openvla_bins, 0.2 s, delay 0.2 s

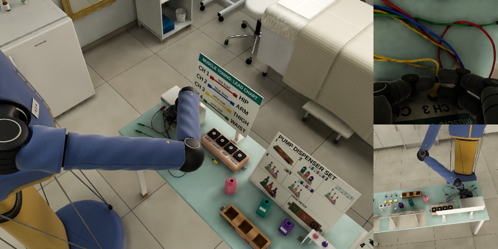R -68 -13 1854, -19 33 93, -77 -63 7, 2, tips 0 -13 158, 15 11 160, -15 11 160. Base. Camera 2337, 0 -60 -80

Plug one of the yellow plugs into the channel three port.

130 127 129 128 128 128 0 128 128 128 128 128 128 128 128 128 128 128 128
